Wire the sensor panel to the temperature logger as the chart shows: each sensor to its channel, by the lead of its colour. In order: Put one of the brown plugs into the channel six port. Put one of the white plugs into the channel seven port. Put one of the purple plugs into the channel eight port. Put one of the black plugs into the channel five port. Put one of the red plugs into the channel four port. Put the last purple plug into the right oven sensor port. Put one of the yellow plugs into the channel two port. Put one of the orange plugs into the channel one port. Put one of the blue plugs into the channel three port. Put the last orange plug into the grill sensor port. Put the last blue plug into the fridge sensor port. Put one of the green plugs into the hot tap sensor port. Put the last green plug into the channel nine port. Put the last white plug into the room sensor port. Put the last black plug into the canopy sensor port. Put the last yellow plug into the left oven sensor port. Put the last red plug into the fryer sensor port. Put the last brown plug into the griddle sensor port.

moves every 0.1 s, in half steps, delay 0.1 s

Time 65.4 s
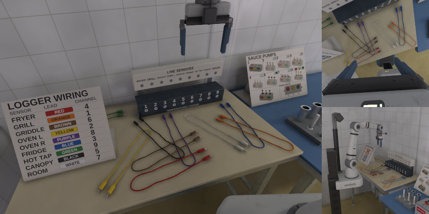C536 R529545375500600501600500500110e571476293

hold
B499500502
B498500509
B495500519
R499500498 B493500533
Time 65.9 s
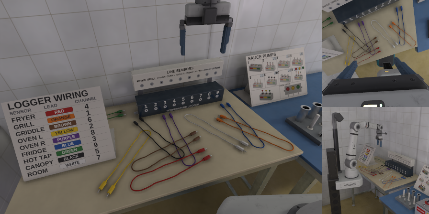C536 R528545374500600501600500501110e571476292

B491500545
R498500499 B489500558
B486500571
B485500582
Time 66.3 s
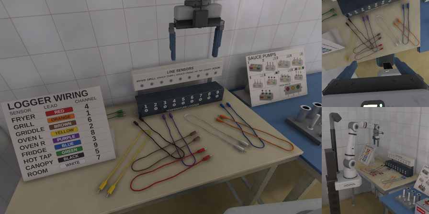C536 R519545365500600501600500509110e569476288

R499498496 B482501592
B482501602
B481501613
R499500498500498500500 B480501623
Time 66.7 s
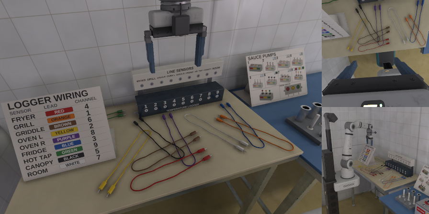C536 R503545345500600501597500526110e566476278

B479501628
B479501634
B479502637
R498500499 B478501638
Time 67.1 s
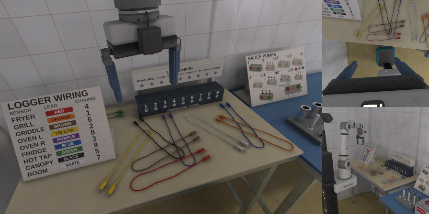C536 R488545317500600501588500547110e564476266

B479502637
B480503634
B482504630
B481501624
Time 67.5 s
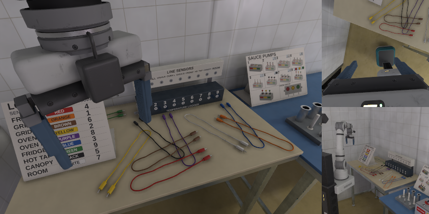C536 R477545284500600501574500567110e564476253

R507496502 B483503615
B486506601
B487504591
R501502504 B487502579
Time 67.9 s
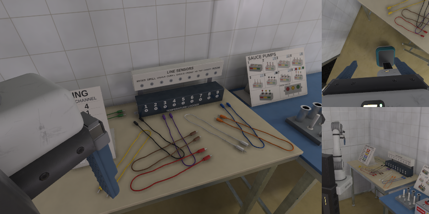C536 R473545255500600501559499581110e565476242

B490504565
R497502503 B494506552
B496504539
R504498505500502500500 B499504526
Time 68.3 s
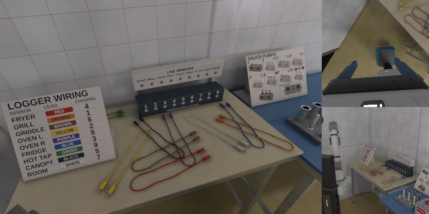C536 R474545239500600501549499587110e567476236

B505505512
R496502501 B513505499
B522504483
B530503465
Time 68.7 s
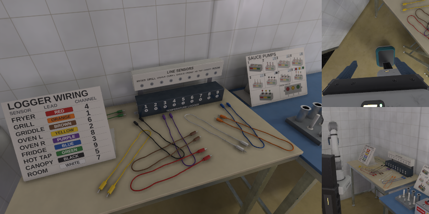C536 R472545235499600501546499589110e565476235

R497500505 B536501450
B542500435
R499500504 B547498426
B551497419
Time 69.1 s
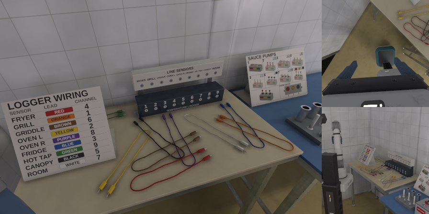C536 R459544250499600501551500586110e553476243

B552495415
B553494415
B552492418
B551490425
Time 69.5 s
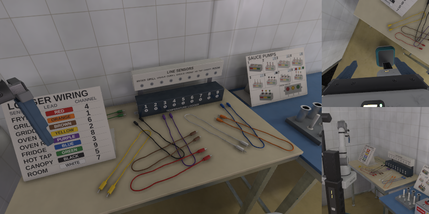C536 R445544280500600501563499578110e537476259

B545490433
B541489445
R502500499 B534487463
B526487478
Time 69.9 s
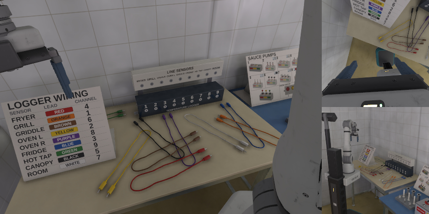C536 R438545313500600501575500566110e525476277

B518485493
R500498494 B509484506
hold
hold
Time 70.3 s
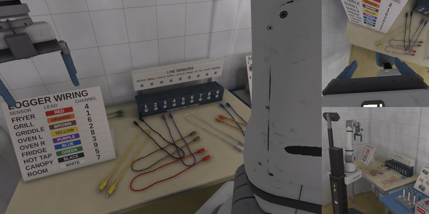C536 R435545323500600501578500562110e520476285

hold
hold
hold
hold
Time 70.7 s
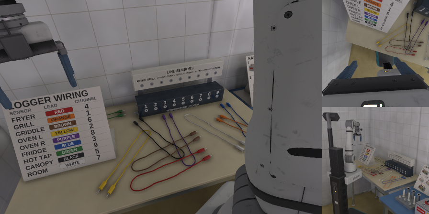C536 R435545322500600501578500563110e519476285

hold
hold
hold
R514512510500506500460 B500500500
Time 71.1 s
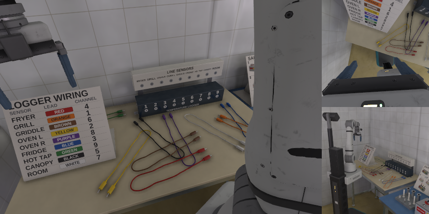C536 R435545322500600501578500563110e519476285

R529526520500512500460
R546542534501522502460
R560552540502530501460
R575560548504538501460
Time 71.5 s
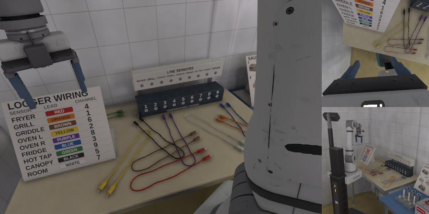C536 R441551327499600501584500554090e522476285

R581570559504544501460
R584574562504548501460
R587574559504548501460
R587574559504548499500
